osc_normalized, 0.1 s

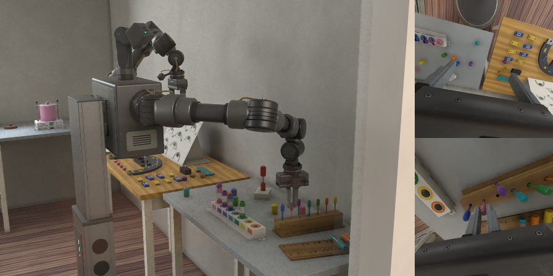R 521 -444 112, 0 0 -100, 96 -26 0, 12. L 331 159 422, 0 0 -100, 0 100 0, 110. Base. Camera -492 -1811 734, 43 88 -21, 90 -44 -2

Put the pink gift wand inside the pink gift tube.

[-0.004, 0.002, 0.010, 0.000, 0.000, 0.000, 0.82, 0.000, 0.000, 0.000, 0.000, 0.000, 0.000, -1.00, 0.000, 0.000, 0.000]
